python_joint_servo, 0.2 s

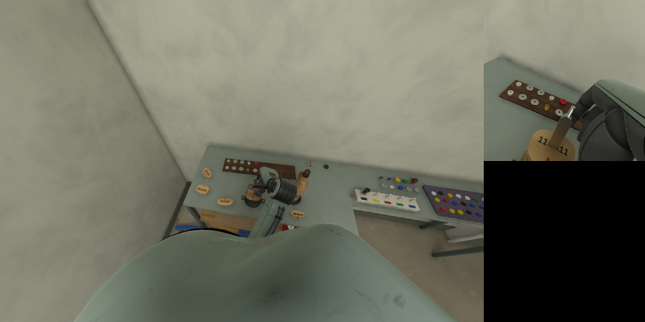R joints 72 -2 130 26 -96 -6, 324 -341 189, 22 18 -96, 64 -76 0, 41, tips 19 15 144, 20 98 145, 8 53 86, -13 48 77. Torso joints 695. Base. Head -40 54. Camera 87 -47 886, 46 -38 -81, -64 -77 0
arm.servo_j([1.249, -0.031, 2.271, 0.450, -1.671, -0.103])
arm.gripper.move(0.041)
arm.move_thumb(0.019, 0.015, 0.144)
arm.move_index(0.020, 0.098, 0.145)
arm.move_middle(0.008, 0.053, 0.086)
arm.move_ring(-0.013, 0.048, 0.077)
torso.move(0.695)
base.move(0.000, 0.000, 0.000)
head.move(-0.691, 0.936)

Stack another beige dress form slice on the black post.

arm.gripper.move(0.043)
arm.move_thumb(0.019, 0.014, 0.144)
arm.move_middle(0.008, 0.052, 0.089)
arm.move_ring(-0.013, 0.048, 0.080)
